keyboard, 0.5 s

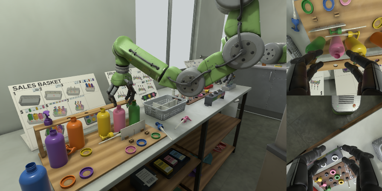R 535 237 1030, 0 100 0, -97 0 -23, 41, tips 18 -29 147, 18 28 147, -18 28 147, -18 -28 147. L -108 259 713, -10 98 16, -85 0 -52, 58, tips 19 37 146, 18 -37 146, -18 -37 147, -18 37 147. Base. Camera 1276, 0 31 95, 100 0 0

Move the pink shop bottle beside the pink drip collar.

L> a7 f6 s7
